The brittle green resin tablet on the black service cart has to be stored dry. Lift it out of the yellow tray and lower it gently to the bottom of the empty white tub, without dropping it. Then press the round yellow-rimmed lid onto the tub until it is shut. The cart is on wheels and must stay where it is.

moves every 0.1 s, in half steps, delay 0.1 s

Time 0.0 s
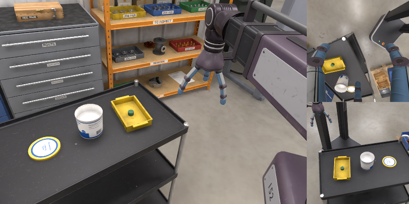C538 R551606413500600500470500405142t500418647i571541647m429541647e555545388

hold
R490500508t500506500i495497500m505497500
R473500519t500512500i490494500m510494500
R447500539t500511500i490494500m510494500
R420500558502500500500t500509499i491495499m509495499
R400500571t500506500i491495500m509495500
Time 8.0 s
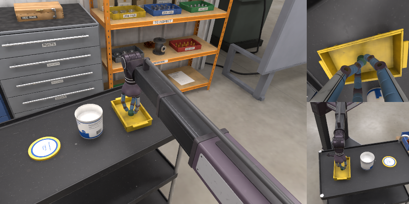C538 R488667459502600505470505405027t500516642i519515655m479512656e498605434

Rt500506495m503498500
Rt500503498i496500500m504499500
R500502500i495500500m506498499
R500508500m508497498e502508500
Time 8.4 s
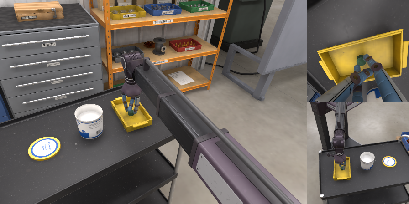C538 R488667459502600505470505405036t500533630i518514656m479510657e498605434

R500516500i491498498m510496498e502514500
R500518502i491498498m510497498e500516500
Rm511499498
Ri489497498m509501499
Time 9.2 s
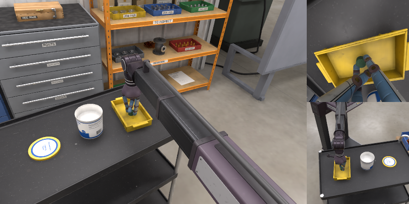C538 R488669459502600505470505405036t500534630i518515657m480506656e498608434

Ri485495496m513503497
Ri495498499m502503500
Ri493497499m501505500
Ri492497498m501506500
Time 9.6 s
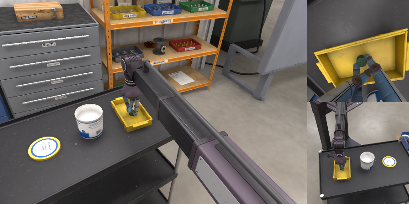C538 R488669459502600505470505405035t500534630i521516657m484504655e498608434

Ri490496498m501506500
Ri489496498m502507500
Ri488496497m502508500
Ri487495497m502508499
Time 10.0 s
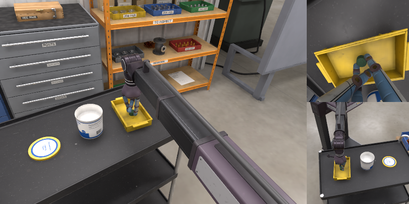C538 R488669459502600505470505405035t500534630i521516657m483505656e498608434

Ri486495496m502508499
Ri485494496m504508498
R500498500i483494495m503509498
R500490500i483494495m503509498e502490500
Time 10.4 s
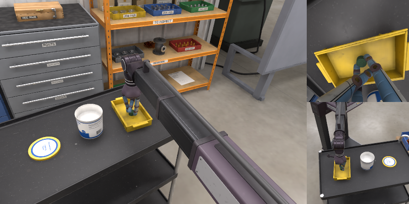C538 R488669459502600505470505405036t500534630i519515657m481508657e498608434

R500474500i483494494m507504497e502474500
R500456498i484495495m510500497e500458500
R500438498i485496495m513497497e500444500
R500426500m514496497e500438498
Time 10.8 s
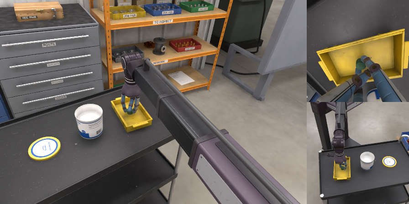C538 R488667459502600505470505405038t500534630i513510655m474517656e498605434

R500424500i485498495m515495497e500436500
R500424500m517494497e500436500
R500422500i486499495m518493497e500436500
R500422500i486500496m519492497e500436500
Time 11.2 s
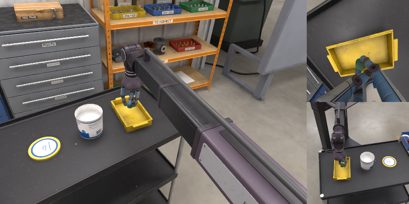C538 R488657459502600505470506405037t500534630i512509655m474516656e498595433

R500422500m520491496e500436500
R500422500i485501496m522490495e500436500
R500430500i485501496e500436502
R500444500i483501495m521494495e500444502
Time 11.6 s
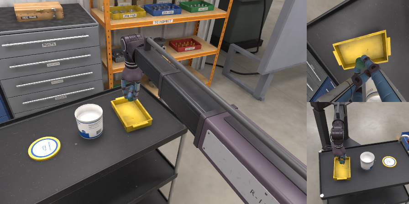C538 R488647459502600505470506405036t500534630i514511656m476511657e498585433

Rm521496495
R500482500m522497495
Rm520499495
Ri481493494m521499495
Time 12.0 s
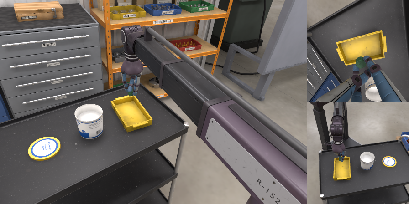C538 R488640459502600505470506405036t500534630i516517656m480505656e498578434

Ri481491494m521500495
Ri480490493m521501495
Ri479489493m519503495
Ri497494499m500504500
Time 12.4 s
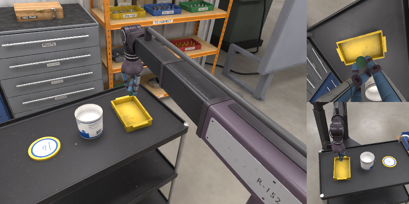C538 R488640459502600505470505405035t500534630i516519656m483502655e498578434

Ri496493499m502507500
Ri496492499m503508500
Ri494493498m504505500
Ri493494498m506505500
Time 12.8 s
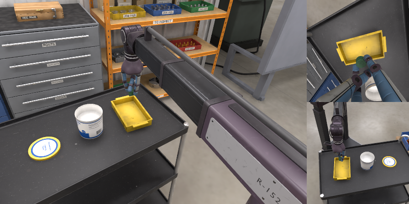C538 R488640459502600505470505405036t500534630i519515657m480506656e498578434

Ri491495498m506505500
Ri490496497m509504499
Ri489497497m511500498
Ri489498497m512498497
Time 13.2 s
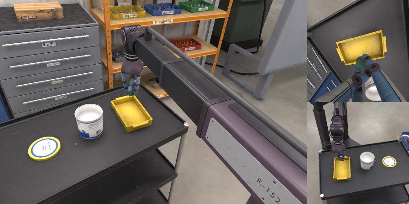C538 R488640459502600505470505405037t500534630i518511656m478512657e498578434

Ri488498497m513497497
R490500494i487498497
R472500481498500502500i486498496
R447500461i485499496m513497497
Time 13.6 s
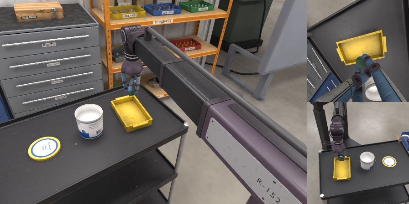C538 R488640459502600505470505405036t500534630i518510656m479512657e498578433

R418500438496500502500i484499496m514496497
R394500419i484500496m515496496
R380500409496500500500i483500495m516496496
R374500405496500502500i482499495m518496495
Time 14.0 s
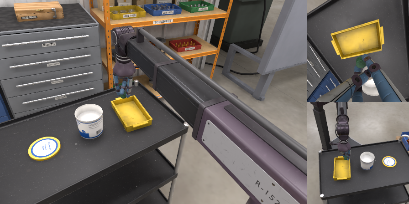C538 R478640452501600504470504405036t500534630i517512656m478511657e489578428

R372500405496500502500
R378500409496500502500i481497494m519498495
R392500419496500502500
R412500434496500502500i480495494m519499495
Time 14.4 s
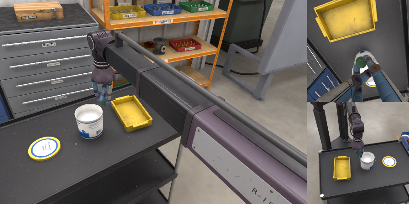C538 R459640437501600502470502405036t500534630i516515656m479508656e473578416

R437500452i479494493m520500495
R461500469i479493493m521500495
R478500483i478492492
Ri478491492m522501495
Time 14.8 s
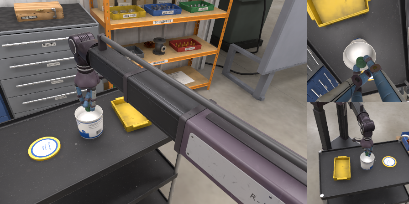C538 R447640429500600500470501405036t500534630i516516656m479507656e463578409

Ri477490492m524500494
Rm526500493
Ri476490491m526500493
Ri475489491m526501493
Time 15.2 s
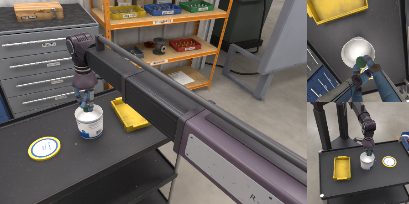C538 R446640428500600500470500405035t500534630i517515656m480507656e462578409

Ri495497499m504502499
Ri494497498m505502499
Ri493497498
Ri491497498m508502499
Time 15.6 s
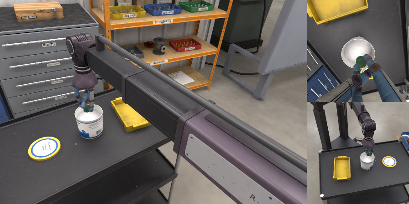C538 R446640428500600500470500405036t500534630i518514657m479508656e462578409

Ri492498498
Ri491498498m510501498
Ri489497497m512500498
Rm513500497
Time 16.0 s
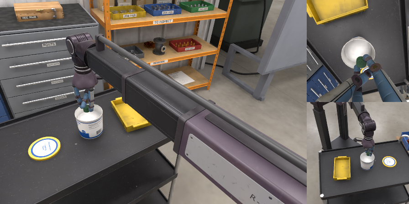C538 R446640428500600500470500405037t500534630i518514656m479509657e462578409

Ri488497497
Rm514500497
Ri487497497m514499497
Ri486497497m515499497
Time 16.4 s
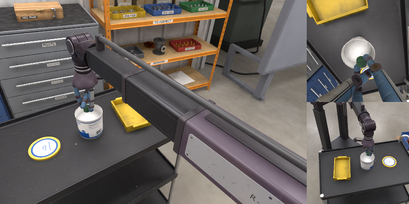C538 R446640428500600500470500405036t500534630i519514656m480509656e462578409

R500502500i485496496m516499496
R500510500i483495496e498510500
R500526500i482495495e498526500
R500544500i481494495m517499496e498542500
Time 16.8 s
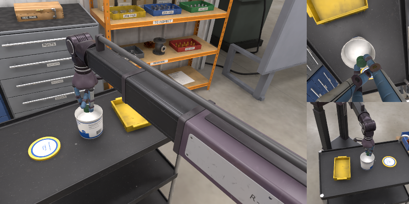C538 R446640428500600500470500405036t500534630i519515657m482508656e462579409

R500564500i481495495m517500495e498556500
R500574500i480494494e498562502
R500576500i479494494m518500495e498564502
R500578500i478494494m519500495e498564502
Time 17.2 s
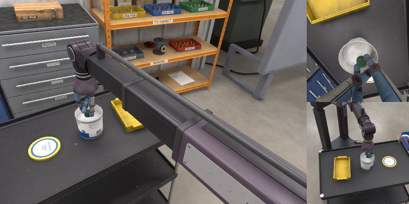C538 R446647428500600500470500405036t500534630i519515657m482508656e462586409

R500578500i477493493e498564502
R500576500m520500495e498564502
R500578500m521499494e498564500
R500572500i477493492m522499494e498564500
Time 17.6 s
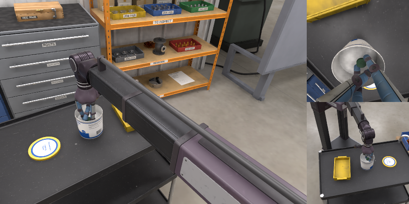C538 R446657428500600500470500405036t500534630i518515657m481508656e462596409

R500560500i476493492m523499493e498560500
Ri475492491m524499493
Ri473491490
Ri472491489m525499493
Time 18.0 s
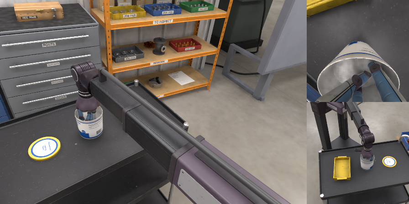C538 R446667428500600500470500405035t500534630i518514657m481508656e462605409

Ri471490488m526499492
Ri471490488m527499492
Rm529499491
hold
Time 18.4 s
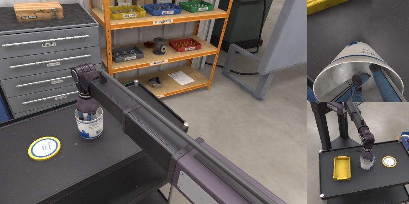C538 R446667428500600500470500405035t500534630i516513656m479508656e462606409

Ri498500499m505500499
Rt500487510i505504501m498504500
Rt500457524i522512501m480515501
Rt500427525i535518497m463525496
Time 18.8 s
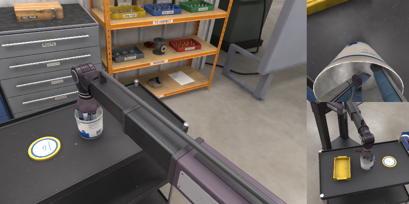C538 R446667428500600500470500405036t500531632i519515656m479509656e462606409

Rt500407508i542521492m455528490
Rt500426494i534516492m464520490
hold
Rt500430489i547528489m451531487
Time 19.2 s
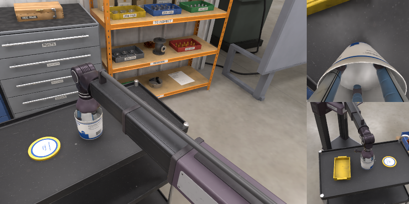C538 R446667428500600501470501405037t500482655i527515656m472513656e462606408

Rt500420485i554532484m445536482
R500500500t500429490i546528488m452532486
Rt500487499i489494495m509498496
Rt500512492i478488491m523489491
Ri481491492m520492492
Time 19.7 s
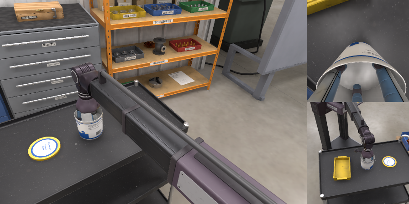C538 R446667427500600500470500405021t500485652i519506653m480506653e462606408

R500500502500500500500t500510496
Rm506498498
hold
hold
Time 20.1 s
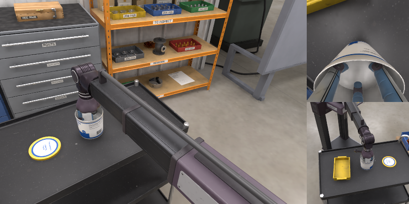C538 R446667428500600500470500405000t500494648i507504648m493504649e462606409

Rt500508496i489493494m511493494
Rt500510494i486491491m514491491
Rt500510494i486491491m514491491
Rt500511494i485491490m515491490
Rt500513493i483489488m517490488
Rt500509495i487492492m513493492
Rt500505497i493496495m507496495
Rt500502498i496498497m504498497
Ri495497497m505497497
Rt500504497i494496496m507496496
Rt500504498
hold
hold
Ri494497497
Rm506497497
hold
Rt500503498
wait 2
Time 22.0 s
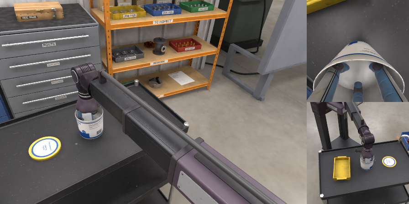C538 R446667428500600500470500405000t500494646i507505648m493505648e462606409

hold
R500490500e500490502
R500474500e500474502
R500452500e500456502
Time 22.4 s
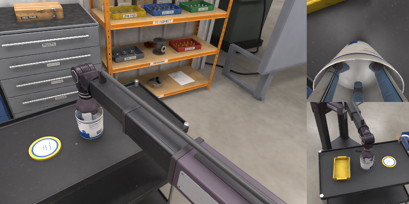C538 R446667428500600500470500405000t500494646i507505648m493505648e462606409

R500434500e500444502
R500424500e500438502
R500424500e500436502
R500422500e500436502
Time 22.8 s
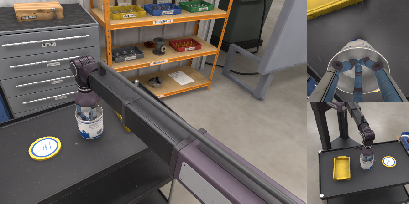C538 R446659428500600500470500405000t500494646i507505648m493505648e462598409

R500424500e500436500
R500426500e500436500
R500436500e500436500
R500454500e500454500
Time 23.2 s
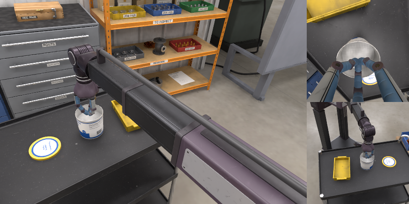C538 R446649428500600500470500405000t500494646i507505648m493505648e462588409

hold
hold
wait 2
Rt500501499i496498498m504498498
Rt500479506i517510505m483510505
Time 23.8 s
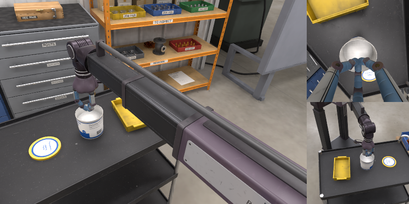C538 R446644428500600500470500405000t500494646i507505648m493505648e462583409

Rt500445507i543525506m457526506
Rt500430501i557533502m442534501
Rt500452496i544525497
Rt500476493i526515493m474514493
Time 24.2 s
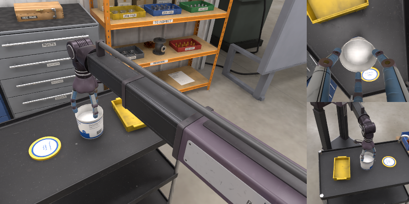C538 R446644428500600500470500405108t500433653i551531654m448531654e462583409

Rt500488495i514508494m486507494
Rt500492497
Ri505502498m496502498
R494500496t500505500i498498499m502498499
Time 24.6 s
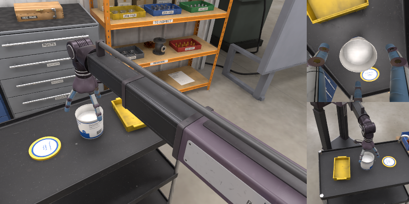C538 R446644428500600500470500405142t500416647i570542647m429541647e462583409

R478500485t500507500i496497499m504497499
R457500471t500506500
R427500450t500501500i499499500m501499500
R404500435t500507502i492495503m509495503
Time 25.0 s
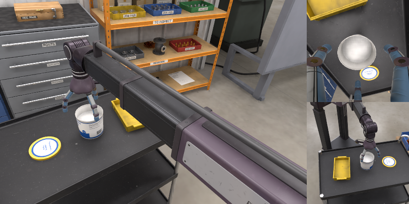C538 R443644425500600500469500405138t500423647i566539647m433539646e460583407

R388500425t500501500i499499500m501499500
R382500419t500503501i494496502m506496502
R380500417t500497498i504502498m496502498
R384500419t500499499i503502499m497502499
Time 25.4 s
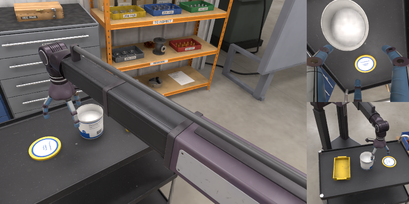C538 R426644414500600500470500405129t500425648i562536648m438536648e447583399

R396500427
R412500440
R435500456
R457500471
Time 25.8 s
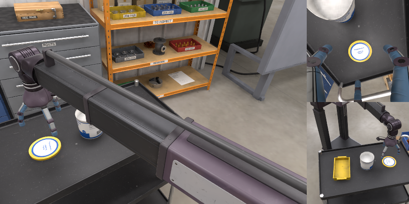C538 R411644404500600500470500405135t500424647i565538647m434538647e432583389

hold
R490500492
hold
hold
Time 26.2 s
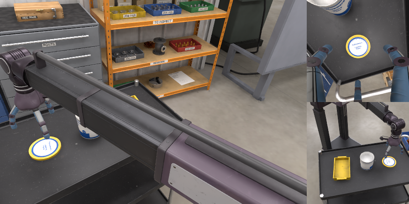C538 R407644401500600500470500405135t500424647i566538647m434538647e427583386

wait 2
R500506500
R500518500e500518502
R500536500e500536502
R500554500e500550502
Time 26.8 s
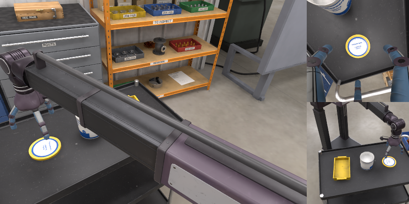C538 R407645401500600500470500405135t500424647i566538647m434538647e427583386

R500572500e500560500
R500578500e500564500
R500578500e500564500
R500578500e500564500
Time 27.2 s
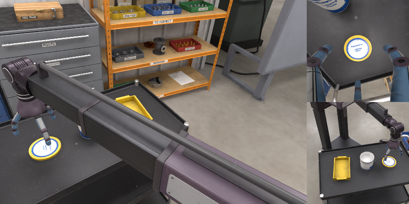C538 R407653401500600500470500405135t500424647i566538647m434538647e427591386

R500576500e500564500
R500574500e500564500
R500568500e500564500
R500552500e500552502
